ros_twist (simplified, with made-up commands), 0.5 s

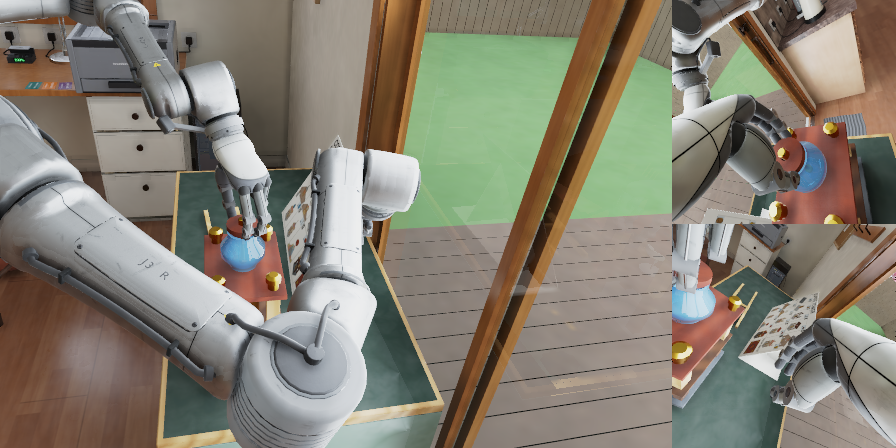R 536 -402 323, 0 1 -100, 71 71 1, 24, tips 15 31 134, 26 71 136, 6 71 135, -11 44 71. L 433 -238 352, 0 -2 -100, 18 98 -2, 48, tips 13 -18 134, 26 -81 136, 7 -83 135, -11 -46 60. Base. Camera -70 -775 866, 68 46 -57, 60 -79 9

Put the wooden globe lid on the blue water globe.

right_twist: {linear: {x: 0.000, y: 0.000, z: 0.000}, angular: {x: 0.00, y: 0.00, z: 0.00}}
right_gripper: {position: 0.024}
right_thumb: {thumb_x: 0.000, thumb_y: 0.000, thumb_z: 0.000}
right_index: {index_x: 0.000, index_y: 0.000, index_z: 0.000}
right_middle: {middle_x: 0.000, middle_y: 0.000, middle_z: 0.000}
right_ring: {ring_x: 0.000, ring_y: 0.000, ring_z: 0.000}
left_twist: {linear: {x: -0.001, y: -0.001, z: -0.015}, angular: {x: 0.00, y: 0.00, z: 0.00}}
left_gripper: {position: 0.045}
left_thumb: {thumb_x: -0.002, thumb_y: 0.034, thumb_z: 0.006}
left_index: {index_x: 0.002, index_y: -0.017, index_z: 0.003}
left_middle: {middle_x: 0.000, middle_y: -0.019, middle_z: 0.004}
left_ring: {ring_x: 0.000, ring_y: 0.000, ring_z: 0.000}
cmd_vel: {linear: {x: 0.000, y: 0.000}, angular: {z: 0.000}}
